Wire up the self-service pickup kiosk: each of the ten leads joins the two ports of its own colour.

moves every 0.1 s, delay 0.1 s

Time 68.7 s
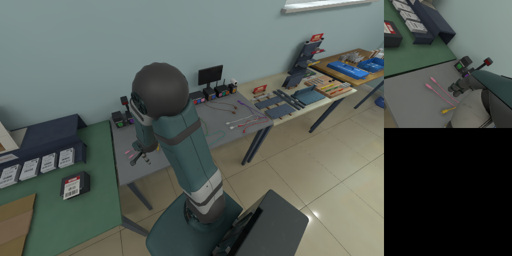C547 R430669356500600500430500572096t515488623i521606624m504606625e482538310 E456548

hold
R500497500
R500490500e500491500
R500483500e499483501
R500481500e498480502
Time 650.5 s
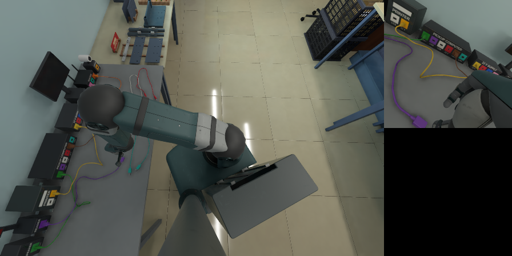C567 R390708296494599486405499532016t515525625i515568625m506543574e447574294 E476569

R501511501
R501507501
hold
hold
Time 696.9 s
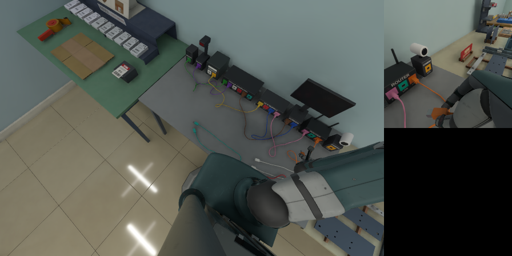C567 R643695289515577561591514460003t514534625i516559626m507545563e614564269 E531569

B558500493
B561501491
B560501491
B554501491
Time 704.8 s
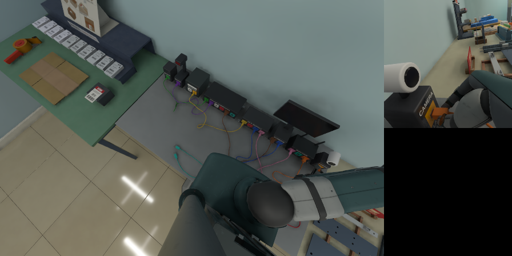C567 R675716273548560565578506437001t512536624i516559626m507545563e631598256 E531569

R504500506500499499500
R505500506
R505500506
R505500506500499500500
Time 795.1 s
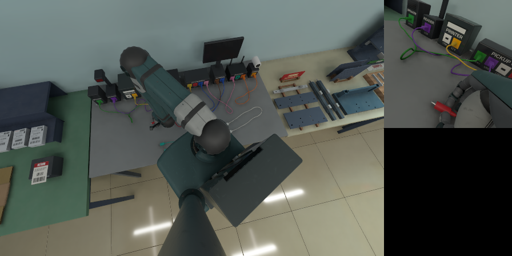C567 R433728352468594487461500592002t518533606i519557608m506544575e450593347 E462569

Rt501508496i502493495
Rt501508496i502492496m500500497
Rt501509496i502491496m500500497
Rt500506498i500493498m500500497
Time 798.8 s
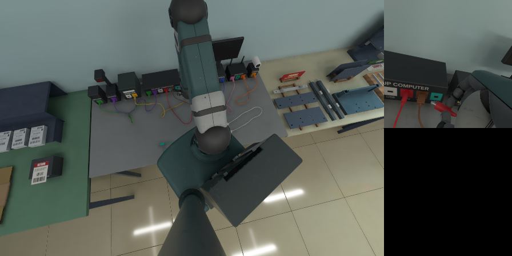C567 R477698395462592510524499597001t518534606i519556608m506545563e495564358 E462569

R556500524501517502500
R558500519501516501500t501505497i501495497
R558500515501516501500t501506497i501494497
R557500511501515501500t501507496i501493496
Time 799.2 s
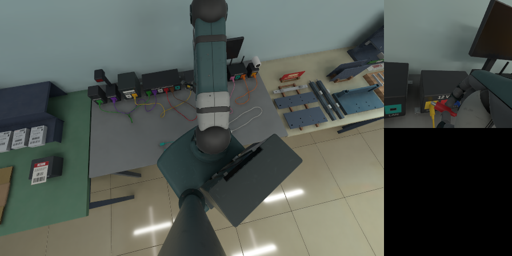C567 R495699404462591519543499590001t518534606i519556608m506545563e508565361 E462569

R554500508501514501500t501508496i502492495
R546500505501512500500t501509496i502491495
R536500503501509500500
R522500502501505500500t501506497i501494497
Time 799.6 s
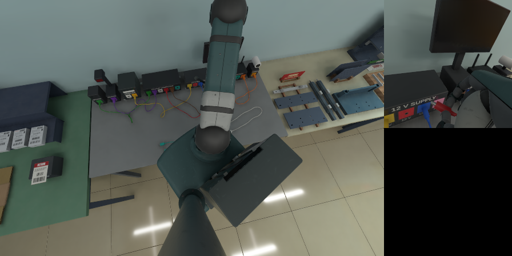C567 R519699409465590528562499579001t518535606i519556608m506545563e521566361 E462569

R509500500500502500500t501503498i500496498
hold
hold
R501500500
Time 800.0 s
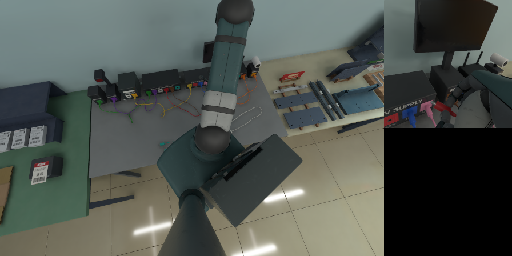C567 R525699409467589530565499576001t519534606i519556608m506545563e524566361 E462569

hold
B495500505
B486500513
B475499523
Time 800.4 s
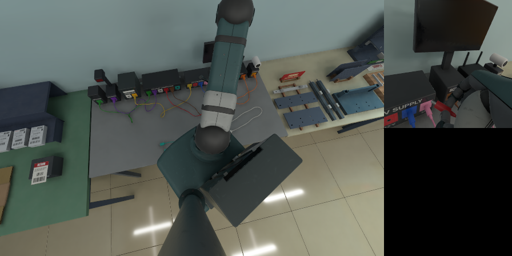C567 R525699409467590530565499576001t519534606i519556608m506545563e525566360 E462569

R501498498 B465499532
B456498540
B447498547
R500500499 B441497553
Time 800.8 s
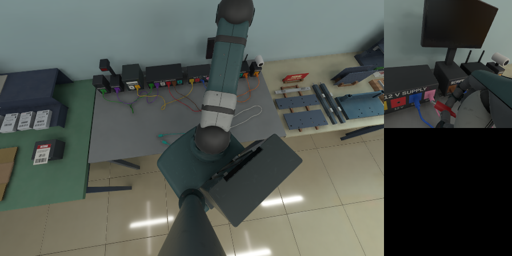C567 R525699409467590530565499576001t519534606i519556608m506545563e525566360 E462569

B435497558
R500499500 B432496562
R499500501 B429496564
B427496565
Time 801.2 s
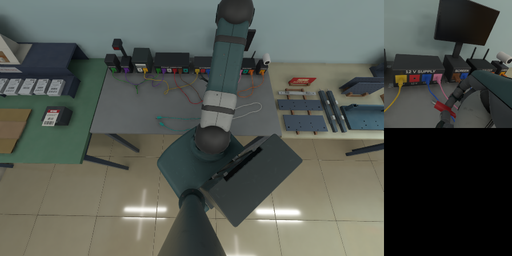C567 R525699409467590530565499576001t519534606i519556608m506545563e524566360 E462569

B429496563
B431496563
R500500500 B435496559
B440497553
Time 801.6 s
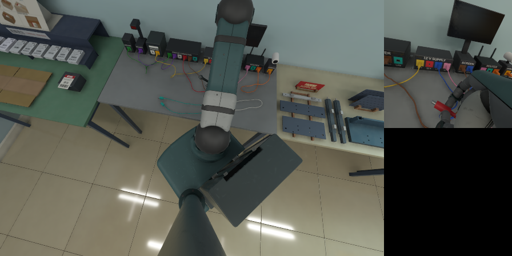C567 R524699409467589530565499576001t519534606i519556608m506545563e524566361 E462569

B448497546
Rt499503499 B456498539
B465498531
R500501501 B474499521
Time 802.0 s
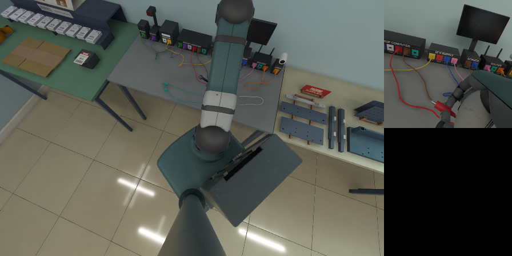C567 R524698409467589530565499576001t519534606i519556608m506545563e524566361 E462569

B485499513
R501500501 B496499505
B508499507
B519500513
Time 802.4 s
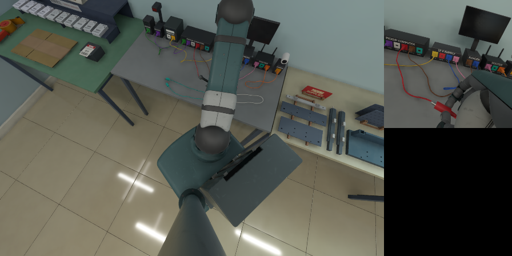C567 R524698409467589530565499576002t518534606i519556608m506545563e524566361 E462569

B531500523
R499501501 B541501530
B550501535
R499501501 B557502539
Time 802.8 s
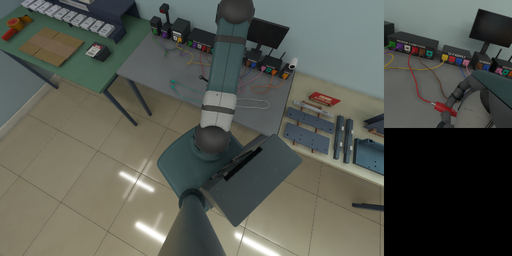C567 R524698409467589530565499576002t518534606i519556608m506545563e524566361 E462569

R499500500 B564503543
B569503546
B571503545
B571503545
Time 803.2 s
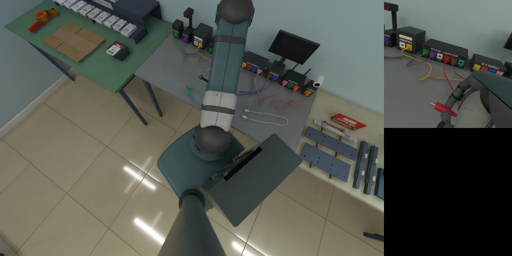C567 R524699409467589530565499576002t517534606i519556608m506545563e524566361 E462569

B569503545
B566503542
B560503538
B554503534
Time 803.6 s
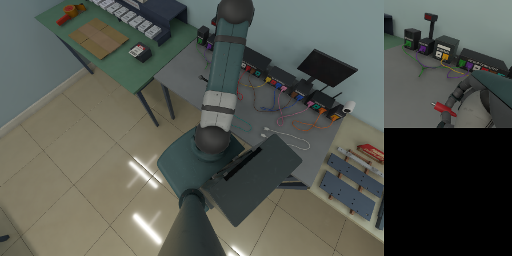C567 R525699409467590530565499576002t517534606i519556608m506545563e524566360 E462569

B546502527
B535501519
R501499499 B525501513
R502499499 B513501508
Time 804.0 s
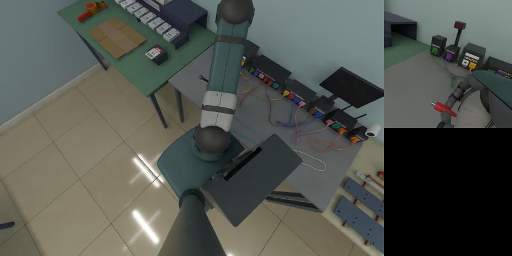C567 R525699409467590530565499576002t517534606i519556608m506545563e525566360 E462569

hold
hold
hold
hold
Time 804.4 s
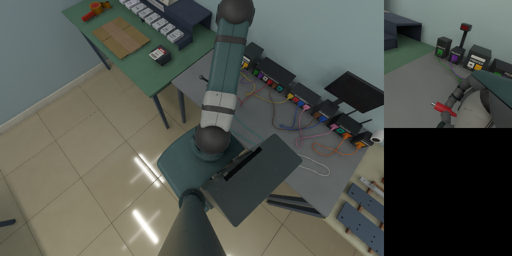C567 R525699409467590530565499576002t517534606i519556608m506545563e525566360 E462569

B500500500
B501500498
B503500493
B507500485
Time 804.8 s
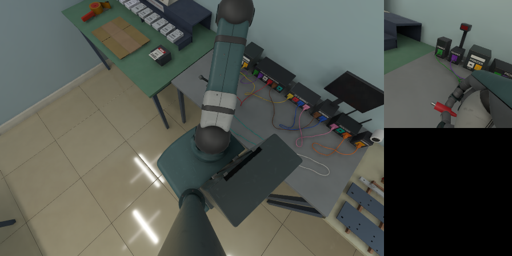C567 R525699409467590530565499576002t517534606i519556608m506545563e524566360 E462569

B511500477
B515500469
R501500500 B518499462
B521499454
